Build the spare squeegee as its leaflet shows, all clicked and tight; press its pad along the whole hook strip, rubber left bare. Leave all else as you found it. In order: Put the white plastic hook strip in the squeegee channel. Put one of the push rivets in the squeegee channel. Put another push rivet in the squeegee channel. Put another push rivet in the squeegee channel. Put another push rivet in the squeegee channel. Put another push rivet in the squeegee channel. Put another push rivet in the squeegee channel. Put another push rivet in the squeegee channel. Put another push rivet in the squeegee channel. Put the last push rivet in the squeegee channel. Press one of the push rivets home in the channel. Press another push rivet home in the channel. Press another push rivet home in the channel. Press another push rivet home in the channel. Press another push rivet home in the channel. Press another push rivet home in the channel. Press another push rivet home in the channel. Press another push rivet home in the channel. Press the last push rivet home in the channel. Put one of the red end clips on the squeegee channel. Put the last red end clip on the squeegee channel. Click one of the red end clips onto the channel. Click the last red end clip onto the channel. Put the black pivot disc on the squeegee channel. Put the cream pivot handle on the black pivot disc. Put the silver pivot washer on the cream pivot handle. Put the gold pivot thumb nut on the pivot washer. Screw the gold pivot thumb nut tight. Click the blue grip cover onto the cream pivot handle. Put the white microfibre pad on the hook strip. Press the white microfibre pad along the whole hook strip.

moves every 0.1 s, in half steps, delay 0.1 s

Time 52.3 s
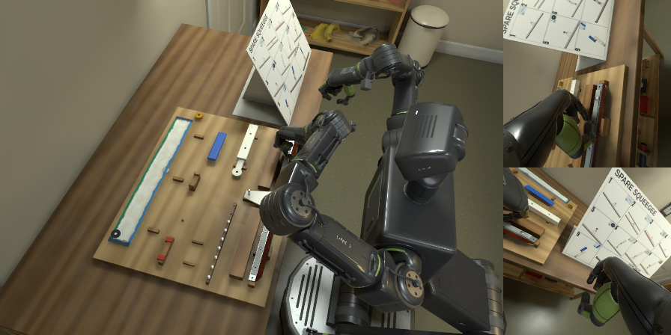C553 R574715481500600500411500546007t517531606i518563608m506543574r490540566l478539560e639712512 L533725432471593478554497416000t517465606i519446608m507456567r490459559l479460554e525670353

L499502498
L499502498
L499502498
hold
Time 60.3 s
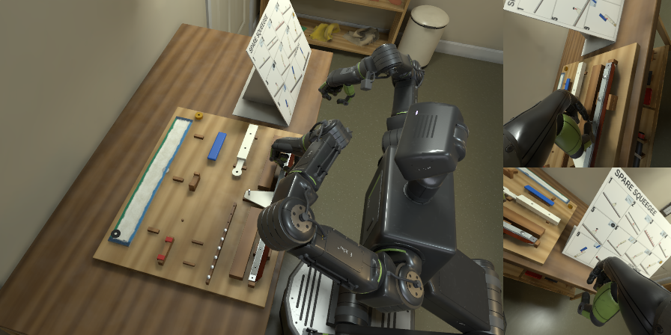C553 R574715481500600500411500546007t517531606i518563608m506543574r490540566l478539560e639712512 L530724419475593474562495422000t517465607i519446608m506456566r490459559l479460554e523668344

L499504498494500492500
L499504498
L499502498499500498500
L499502498
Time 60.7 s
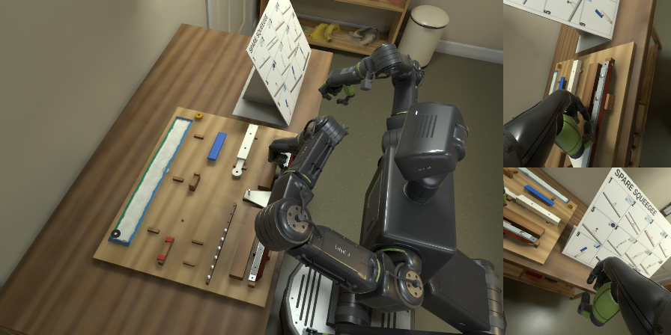C553 R574715481500600500411500546007t517531606i518563608m506543574r490540566l478539560e639712512 L530725419481594470562488422000t518464606i519446609m506456566r490459559l479460554e522670345

L499502498
hold
hold
L499500498
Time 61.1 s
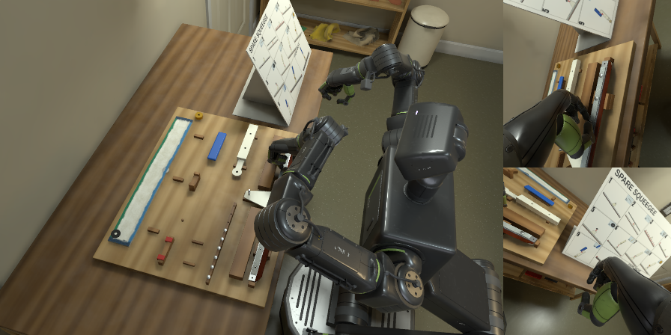C553 R574715481500600500411500546007t517531606i518563608m506543574r490540566l478539560e639712512 L530726419481593470562487423000t518464606i519446609m506456566r490459559l479460554e522670345

L499502498
hold
L501502497
hold
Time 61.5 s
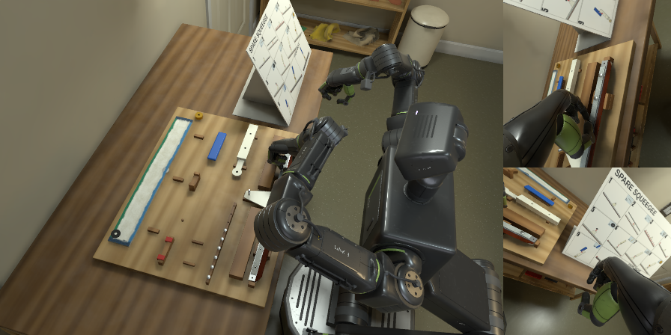C553 R574715481500600500411500546007t517531606i518563608m506543574r490540566l478539560e639712512 L530726419481594470562487423000t518464606i519446609m506456566r490459559l479460554e522671345

L499500498
Lt500497499i500503498
hold
Lt500498499
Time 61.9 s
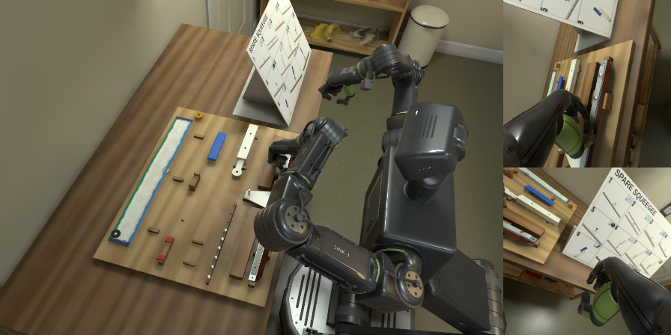C553 R574715481500600500411500546007t517531606i518563608m506543574r490540566l478539560e639712512 L530727419481593470562487423000t518464606i519446608m506456566r490459559l479460554e522671345

Lt500499500i500501500
Lt500501500i500499500
Lt500503500i500496500
Lt500505500i500494500
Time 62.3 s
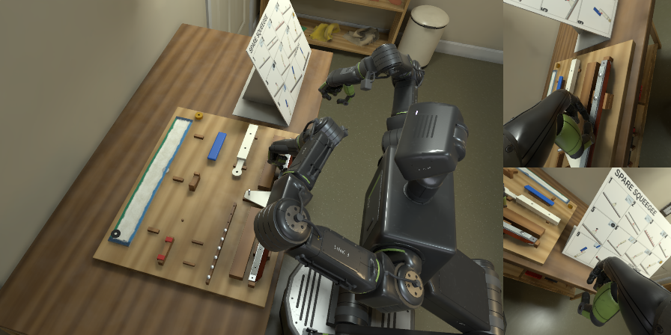C553 R574715481500600500411500546007t517531606i518563608m506543574r490540566l478539560e639712512 L530727419481593470562487423000t518466606i519445608m506456566r490459559l479460554e522671345

Lt500502500i499493500m500500502r500500502l500500502
Lm500500505r500500503l500501504
Li499498499m500500506r500500504l500501504
L499496498m500500505l500501503
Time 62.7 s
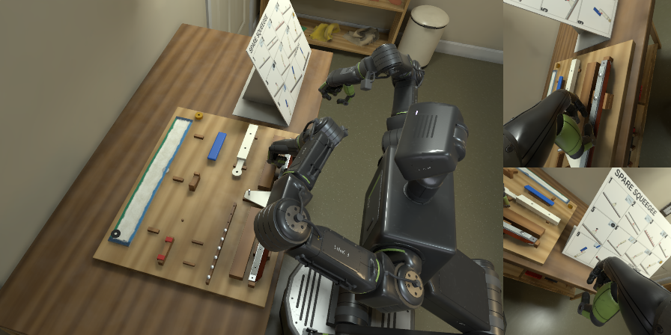C553 R574715481500600500411500546007t517531606i518563608m506543574r490540566l478539560e639712512 L530727419481593470562487423005t518468606i518438608m506457570r490459562l479460557e522671345

L499482498m500500502r500500502
L498466495m500500502r500500502l500500501
L483462477501498502500
L465468456502498504500r500501501
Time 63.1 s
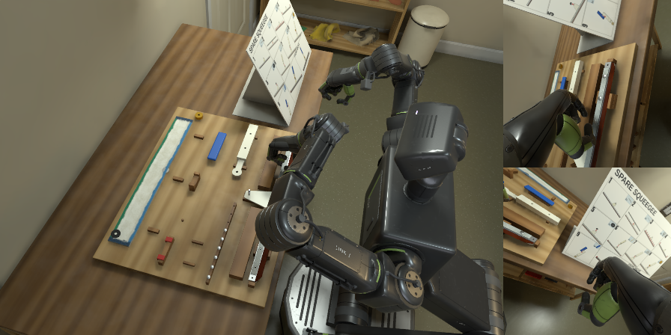C553 R574715481500600499411500546007t517531606i518563608m506543574r490540566l478539560e639712512 L529721417481593470562488423005t518467606i518438608m506457574r490459565l478461559e523669342

L447482436504496505500r500501501l501500501
L436494421504496505500e488512409
L431500415503494507500e492516403
L431500415503494507500e497522405
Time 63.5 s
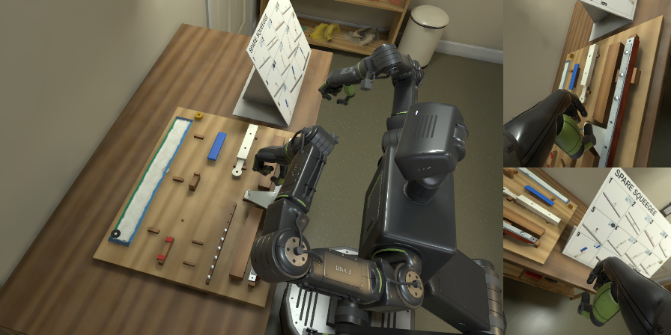C553 R574715480500600500411500546007t517531606i518563608m506543574r490540566l478539560e639712512 L516719402478593472565493425005t518467606i518438608m506457574r491460566l479461560e520671323

L431502415503494507500e501530405
L432502417503496507500e507532407
L432502417503496507500e512534409
L433502418503494507500e515536416
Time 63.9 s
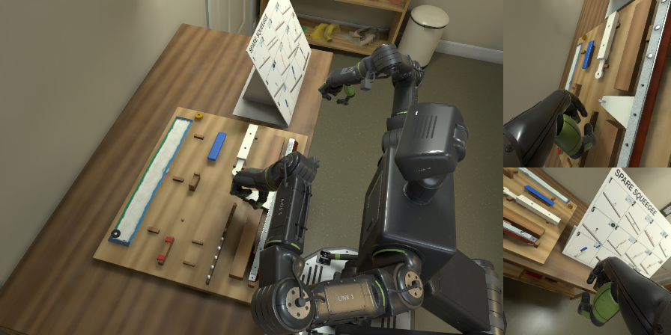C553 R574715481500600499411500546007t517531606i518563608m506543574r490540566l478539560e639712512 L503720386475593474568498426005t518467606i518438608m506457574r491460566l479461560e521676307

L442504429502494505500e516534429
L456510445502496504500e516526447
L472522467
L486530484501500502500
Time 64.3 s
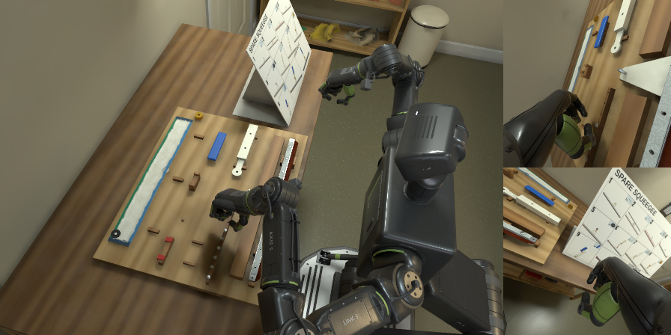C553 R574715480500600499411500546007t517531606i518563608m506543574r490540566l478539560e639712512 L492722372472593475570501429005t518467606i518438608m506457574r491460566l479461560e524685291

L496534495
L498530496
L499516498
L500504500
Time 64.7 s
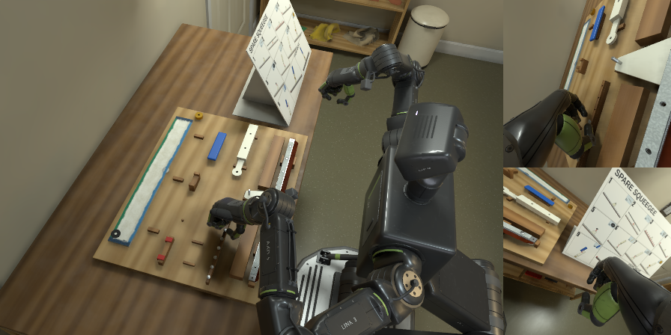C553 R574715481500600500411500546007t517531606i518563608m506543574r490540566l478539560e639712512 L491728371472593475570502429005t518467606i518438608m506457574r491460566l479461560e524687290

hold
hold
Lt500496500i501505500
hold
Li501505500
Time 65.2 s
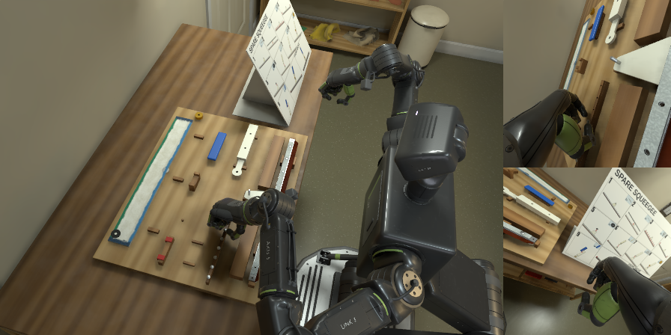C553 R574715481500600500411500546007t517531606i518563608m506543574r490540566l478539560e639712512 L491728372472593475570502429002t518466606i518440608m506457574r491460566l479461560e524688290

Li500505500
Lt500503500i500505500
L499500498i500505500
Lt500501500i500501499
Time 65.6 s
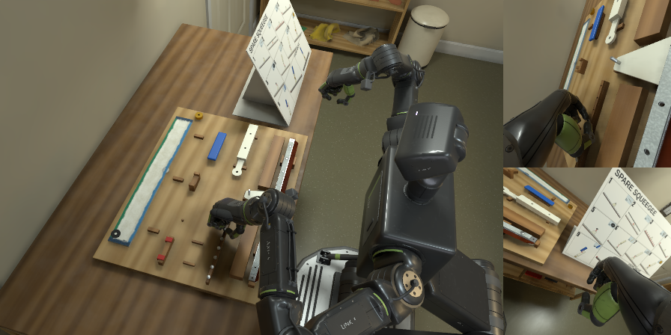C553 R574715481500600500411500546007t517531606i518563608m506543574r490540566l478539560e639712512 L491728372472593475570502429000t518465606i519445608m506457574r491460566l479461560e524688290

Lt500497499i500501498m500500498r500500498l500500498
Lm500500497r500500497l500500497
Lt500497499i500502499m500500497
L499498498m500500497r500500497l500500497
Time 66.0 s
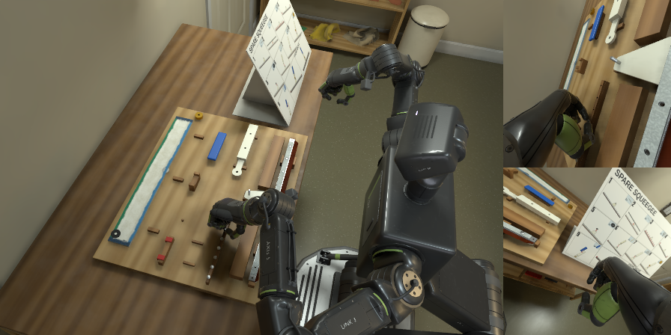C553 R574715481500600500411500546007t517531606i518563608m506543574r490540566l478539560e639712512 L491728372472593475570502429000t517465606i519446607m506457572r491460564l479461558e524688290

L499492498m500500497r500500497
L499482498i500503499m500500497l500499498
L500470500t500497499m500500497r499499498l500499498
L504460505
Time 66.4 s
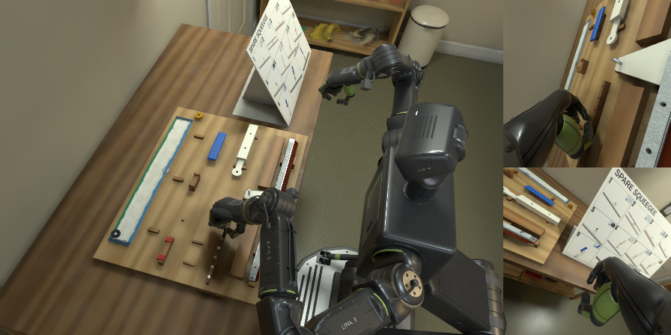C553 R574715481500600500411500546007t517531606i518563608m506543574r490540566l478539560e639712512 L491727371472593475570502429000t517465606i519446608m507457569r491460561l479460555e524687290

L524462524
L548470549499500498500
L565484567497500497500e486454572
L571494576497500497500e488450586
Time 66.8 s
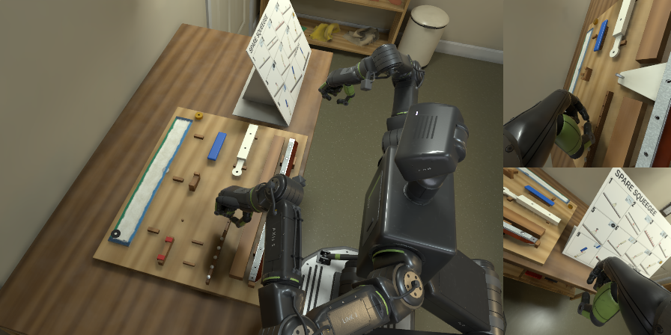C553 R574715480500600500411500546007t517531606i518563608m506543574r490540566l478539560e639712512 L498719379473593475570501429000t517465606i519446608m507457567r490459560l478460554e522679300

L575500578498500496500
L576498578500500496500
L573500575498500496500
L569500570498500496500
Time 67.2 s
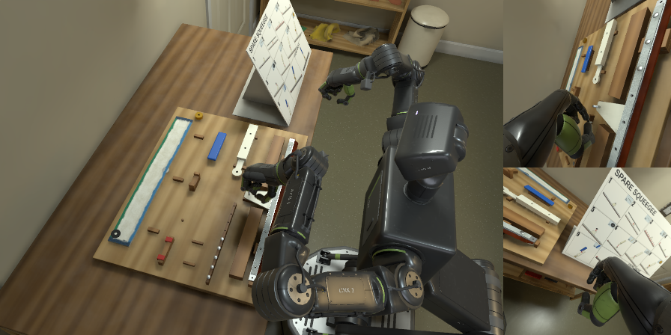C553 R574715481500600500411500546007t517531606i518563608m506543574r490540566l478539560e639712512 L514718396475593473570498429000t517465606i519446608m507457567r490459560l478460554e521671321

L555508554
L541514537
L523522518501500497500e503496531
L511524504
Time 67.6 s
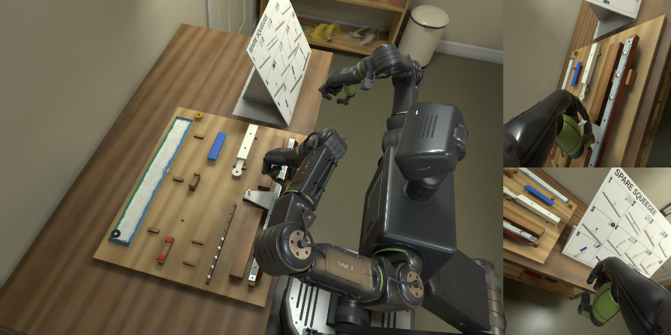C553 R574715481500600500411500546007t517531606i518563608m506543574r490540566l478539560e639712512 L525720406476593472570497429000t517465606i519446608m507457567r490459560l478460554e522668332

L502516499
L499506498
hold
hold
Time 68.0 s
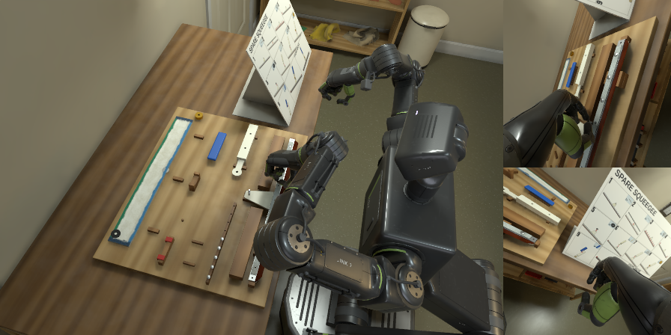C553 R574715481500600500411500546007t517531606i518563608m506543574r490540566l478539560e639712512 L526724407477593472570497429000t517465606i519446608m507457567r490459560l478460554e522669334

L501502497
L503506497
L504506498
L502504499
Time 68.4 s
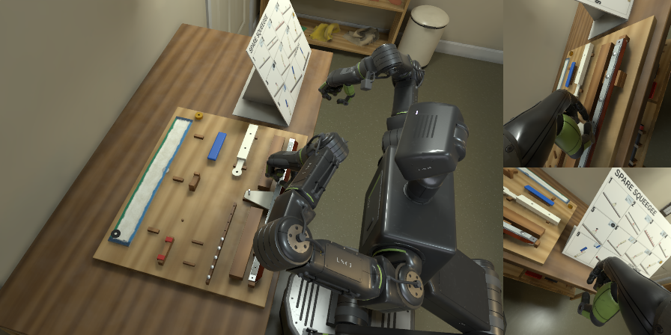C553 R574715481500600500411500546007t517531606i518563608m506543574r490540566l478539560e639712512 L527725407477593472570497429000t517465606i519446608m507457567r490459560l478460554e522669334

hold
L499502498
L499504498
L499504498
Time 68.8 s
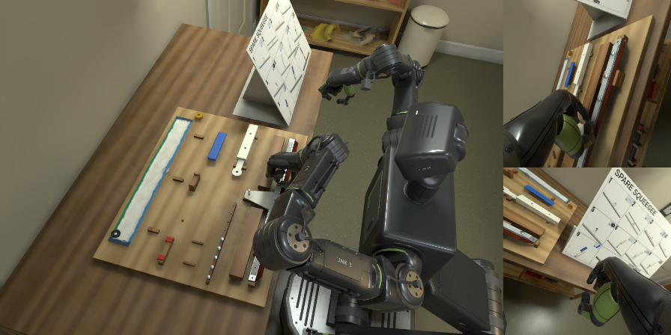C553 R574715481500600500411500546007t517531606i518563608m506543574r490540566l478539560e639712512 L527726407476593472570497429000t517465606i519446608m507457567r490459560l478460554e521669334

L499502498
L499502498
L499502498
L499502498
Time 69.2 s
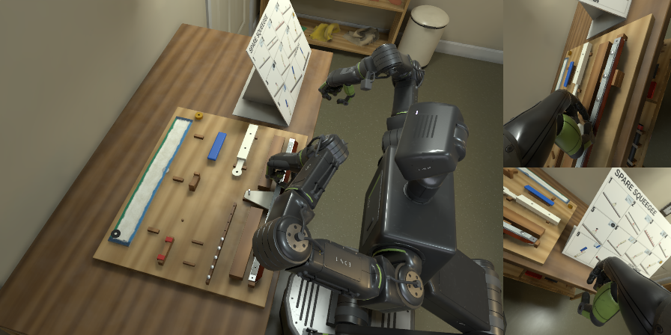C553 R574715481500600500411500546007t517531606i518563608m506543574r490540566l478539560e639712512 L527726407476593472570497429000t517465606i519446608m507457567r490459560l478460554e521669334

hold
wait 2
Lt500498499i500502499
Lt500499500i500501500
Lt500502500i500498500
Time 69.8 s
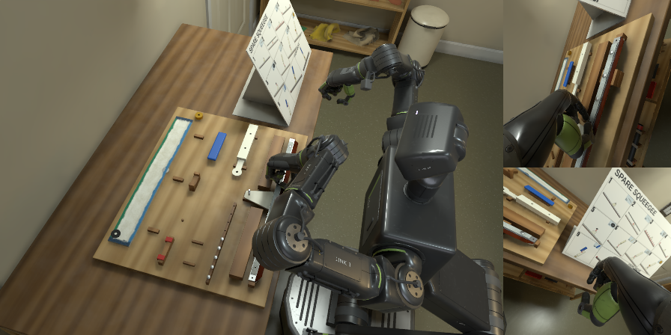C553 R574715481500600500411500546007t517531606i518563608m506543574r490540566l478539560e639712512 L527727407476593472570497429000t517465606i519446608m507457567r490459560l478460554e521670334

Lt500505501i499495500
Lt500505500i499494500
Lt500501500i499494500m500500502r500500502l500501502
Lr500501504l500501504
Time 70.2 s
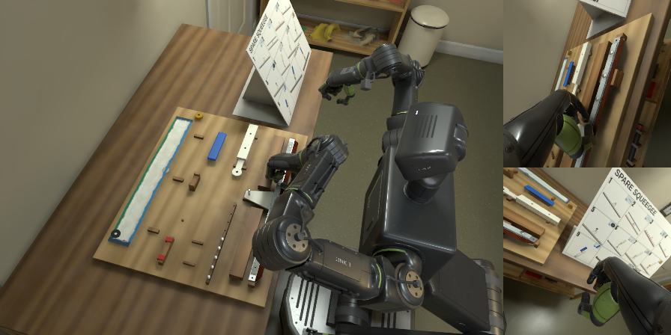C553 R574715481500600500411500546007t517531606i518563608m506543574r490540566l478539560e639712512 L527727407476593472570497429005t517469607i518442608m507457567r490459560l478460554e521670334

Lm500500506r500500504
L499490498m500500506r500500504l501500503
L499474498m500500502r500500502
L491464489m500500502r500500502
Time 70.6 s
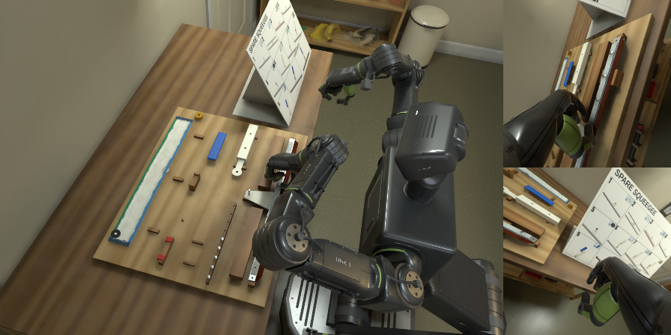C553 R574715481500600500411500546007t517531606i518563608m506543574r490540566l478539560e639712512 L527726407477593472570497429005t517468606i518438608m507457572r490460564l478461558e521669334

L477462473501498502500l500500501
L460474454501496502500
L443488436501496502500
L433498425501494502500e498522411
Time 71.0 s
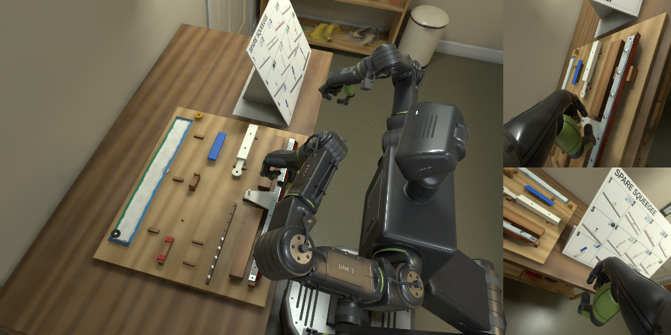C553 R574715481500600499411500546007t517531606i518563608m506543574r490540566l478539560e639712512 L521719400476593472571498430005t517468606i518438608m507457574r490460566l478461559e521670322

L430502422502494504500e502526411
L431502424502494504500e505530414
L431502424501494502500
L431500424499494503500
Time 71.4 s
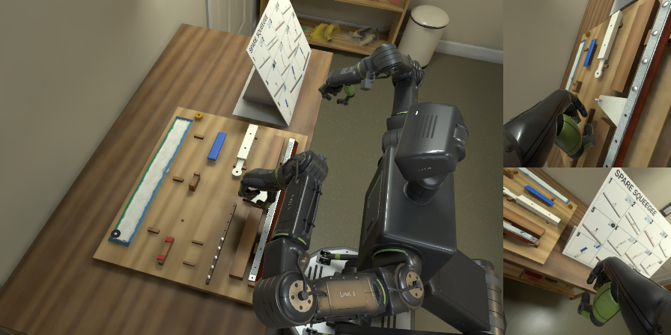C553 R574715481500600499411500546007t517531606i518563608m506543574r490540566l478539560e639712512 L508719386476593473574500433005t517468606i518438608m507457574r490460566l478461559e522675307

L431500424500494504500
L440504430502496504500
L453510444501496502500
L468518464
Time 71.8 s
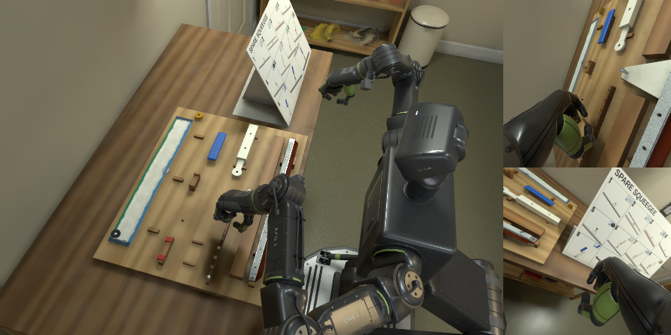C553 R574715481500600499411500546007t517531606i518563608m506543574r490540566l478539560e640712512 L494720370475593472577501436005t517468606i518438608m507457574r490460566l478461559e525683291

L483528481
L493532494501500502500e502510490
L497530499
L500520500
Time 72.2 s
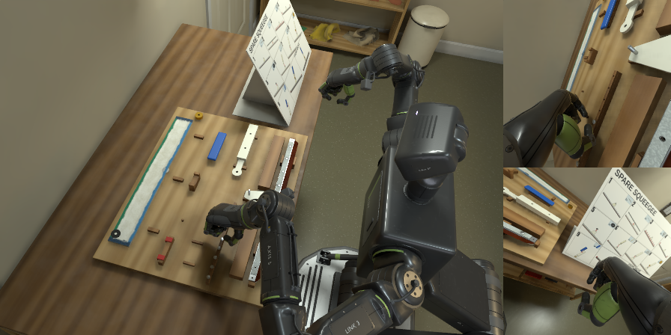C553 R574715481500600500411500546007t517531606i518563608m506543574r490540566l478539560e640712512 L489726365475593472577502437005t517468606i518438608m507457574r490460566l478461559e526687287

hold
hold
hold
Lt500495500i500505500
L499500498
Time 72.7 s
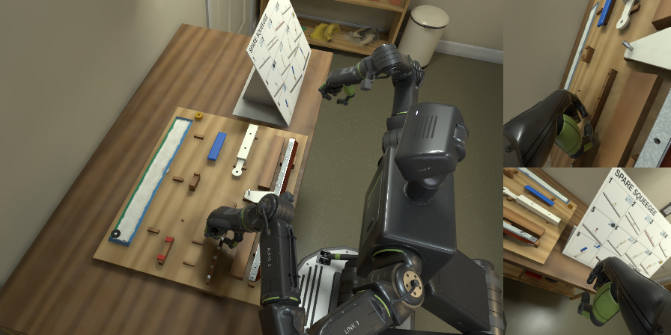C553 R574715481500600500411500546007t517531606i518563608m506543574r490540566l478539560e639712512 L490728365474593472577502437005t517468606i518438608m507457574r490460566l478461559e526688287

Li501505500
Li501506500
Lt501504500
Lt500504500
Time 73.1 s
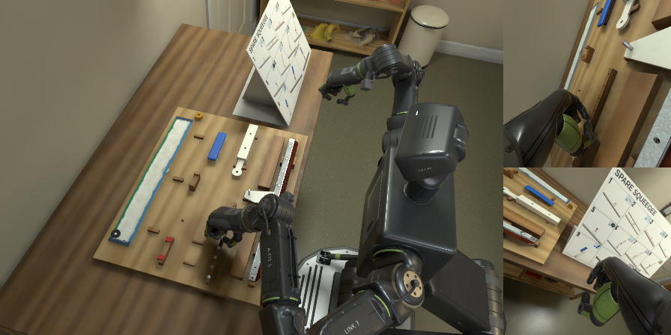C553 R574715481500600500411500546007t517531606i518563608m506543574r490540566l478539560e639712512 L490728365474593472577502437000t517464607i519445609m507457574r490460566l478461559e526688287

Lt500500498i500502498m500500499r500500499
Lt500497499i500502498m500500497r500500497l501500498
Lt500496499i500503498
Lm500500497r500500497l501500497
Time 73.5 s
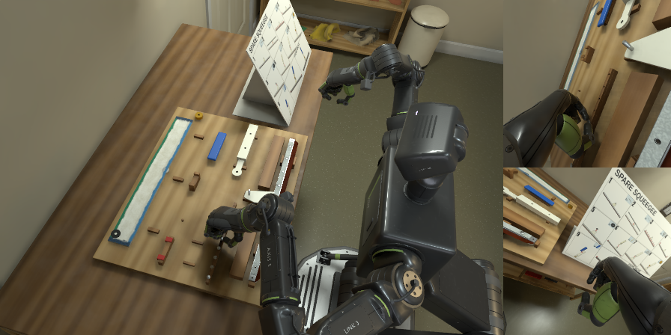C553 R574715481500600500411500546007t517531606i518563608m506543574r490540566l478539560e639712512 L489728365475593472577502437000t517465606i519446608m507457572r490460564l479461558e526688287

L499496498m500500497r500500497
L499488498m500500497l500500498
L503478501m500500497r500499498l500500498
L506468504m500499498r500499498l500499498
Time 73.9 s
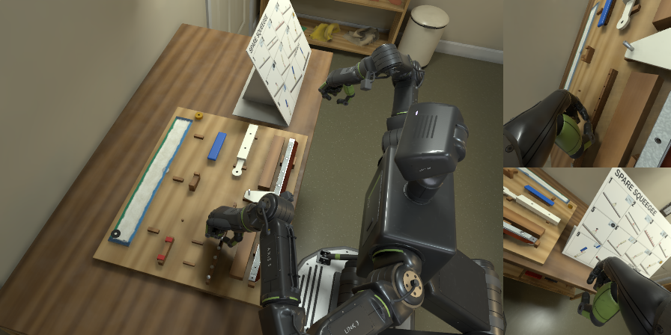C553 R574715481500600500411500546007t517531606i518563608m506543574r490540566l478539560e639712512 L490727365475593472577502437000t517465607i519446608m507457568r490460561l479460555e526687287

L522470519499500498500
L546482545
L568492564498500496500
L576494571498500496500e482454578
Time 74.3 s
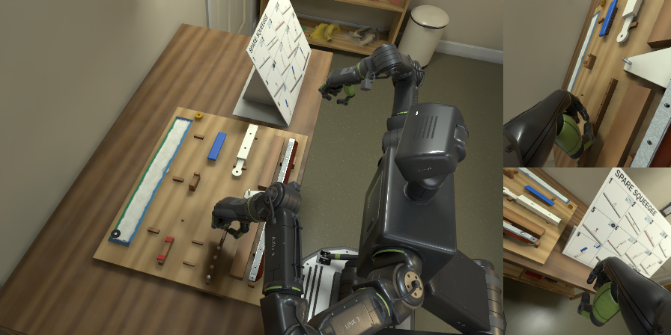C553 R574715480500600500411500546007t517531606i518563608m506543574r490540566l478539560e639712512 L497722372475593472577501437000t517465607i519446608m507456567r490459559l479459554e523681296

L578496572498500496500e488452586
L578496570498500496500e493456591
L573496566498500496500e496462589
L563496557500500496500e501468581
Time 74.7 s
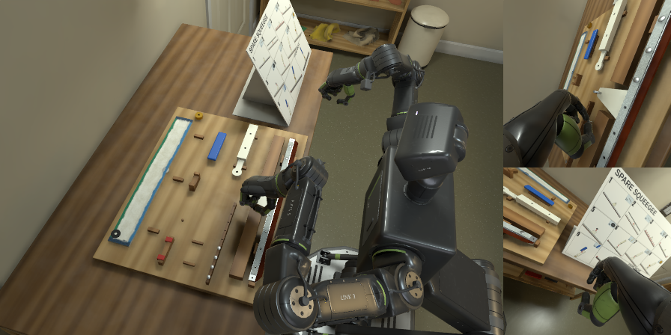C553 R574715481500600500411500546007t517531606i518563608m506543574r490540566l478539560e639712512 L514721387477593470577498437000t517465607i519446608m507456567r490459559l479459554e522671315

L548506540500500496500
L528516518
L511518506
hold
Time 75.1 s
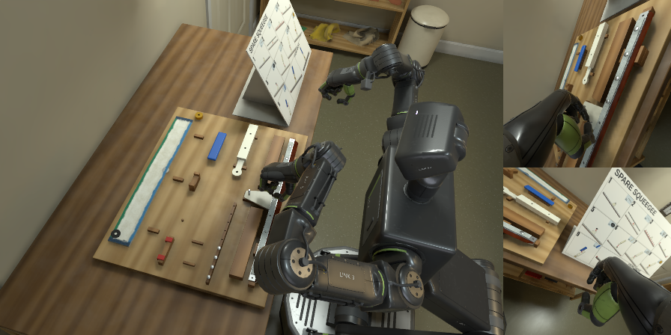C553 R574715481500600500411500546007t517531606i518563608m506543574r490540566l478539560e639712512 L523723395479593470577497437000t517465607i519446608m507456567r490459559l479459554e521669323

hold
hold
L501502497495500494500
L503506497492500488500
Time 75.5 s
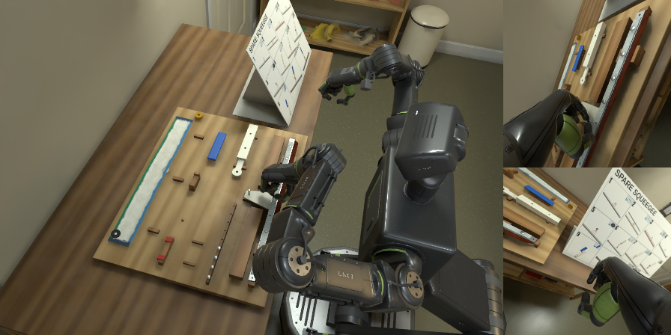C553 R574715481500600500411500546007t517531606i518563608m506543574r490540566l478539560e639712512 L523724395479593470577497437000t517465607i519446608m507456567r490459559l479459554e521669324

L501506497492500488500
L499504498494500492500
L499504498t501497498m500500499r500499499
L499504498
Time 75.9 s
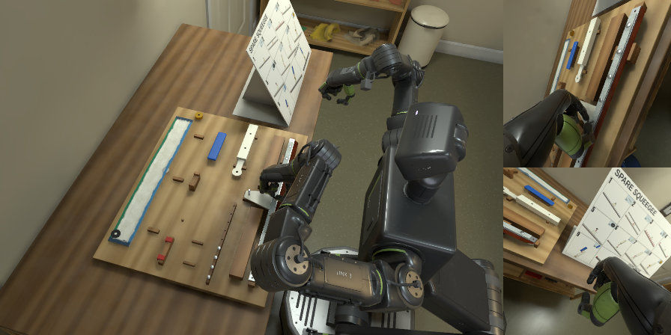C553 R574715481500600500411500546007t517531606i518563608m506543574r490540566l478539560e639712512 L524725395486593465577487437000t517465607i519446608m507456567r490459559l479459554e520671325

L499504498500500500500
hold
L499502498
L499502498
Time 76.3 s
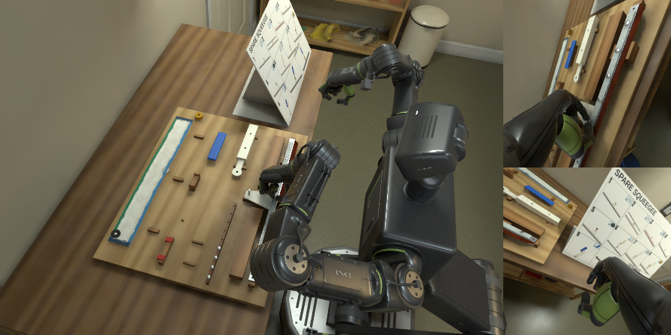C553 R574715481500600500411500546007t517531606i518563608m506543574r490540566l478539560e639712512 L524726395487592464577487437000t518465606i519446608m507456566r490458559l479459554e520671325

L499502498
L499502498
hold
hold
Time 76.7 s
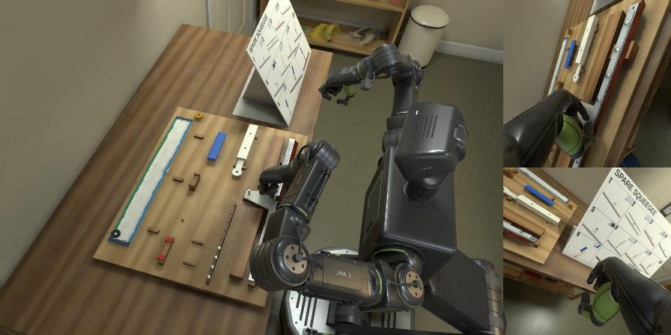C553 R574715481500600500411500546007t517531606i518563608m506543574r490540566l478539560e639712512 L524727395487593464577487437000t518465606i519446608m507456566r490458559l479459554e520671325

hold
Lt500498499i500501500
Lt500499500i500501500
Lt500502500i500498500
Lt500505501i499496499
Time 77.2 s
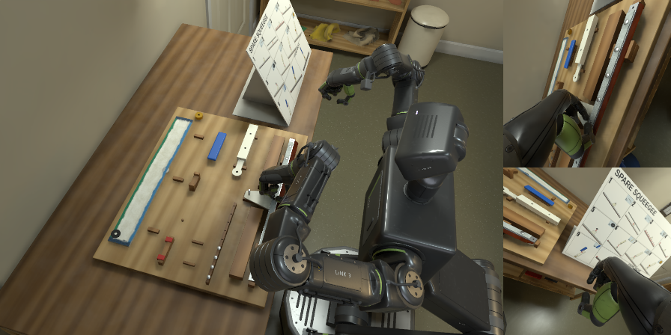C553 R574715481500600500411500546007t517531606i518563608m506543574r490540566l478539560e639712512 L524727395487593464577487437000t518465606i519446608m507456566r490458559l479459554e520671325

Li499492500m500500501r500500501l500500501
Lt500501500m500500502r500502503l500500502
Lm499500506r500501505l500500503
Lr500501505l500500502
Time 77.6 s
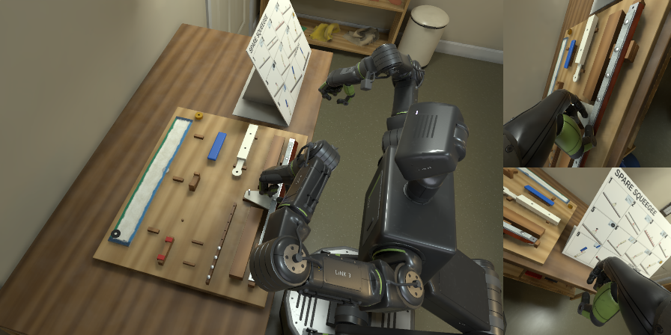C553 R574715481500600500411500546007t517531606i518563608m506543574r490540566l478539560e639712512 L524727395487593464577487437006t518469607i518439608m507456567r490459560l478459555e520671325

L498490496m500500505l500500502
L496474495m500500502r500500502
L479470479501498502500m500500502l500500501
L455482452502496505500l500500501
